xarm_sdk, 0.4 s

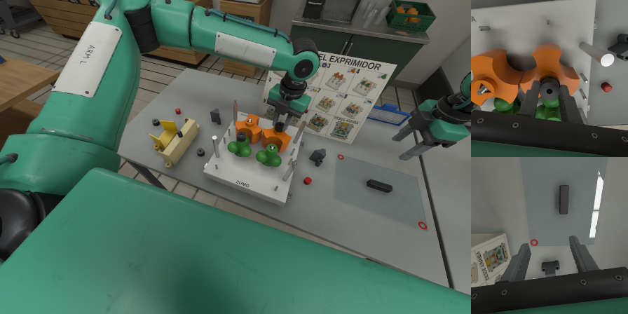R 541 -347 1000, -1 0 -100, -100 -9 1, 59. L 543 2 975, -2 0 -100, -32 -95 0, 28. Base. Camera 122 20 1382, 51 17 -84, 32 -95 0
right.set_servo_cartesian([541.2, -347.4, 999.8, 179.7, 0.1, -85.1])
right.set_gripper_position(457)
left.set_servo_cartesian([542.6, 1.6, 975.0, 179.7, 1.3, -18.9])
left.set_gripper_position(220)
base.move(0.0, 0.0, 0.0)

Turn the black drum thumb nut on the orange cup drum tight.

right.set_servo_cartesian([541.2, -347.5, 999.5, 179.7, 0.1, -85.0])
left.set_servo_cartesian([543.3, 1.6, 975.2, 178.7, 0.2, -69.3])
left.set_gripper_position(7)
base.move(0.1, 0.0, 0.0)
